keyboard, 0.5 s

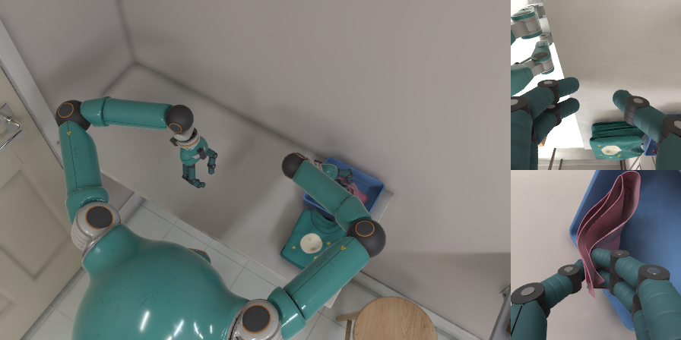R 281 1377 775, 71 68 16, -67 73 -15, 0, tips 0 -12 146, 12 3 146, -12 4 148. L -140 1310 761, 21 96 -17, 63 0 77, 32, tips 0 25 145, 12 -24 147, -12 -24 147. Base. Camera 2280, 0 86 51, 100 -1 0

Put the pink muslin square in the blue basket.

R> a6 f7 s1 j1 L> x1
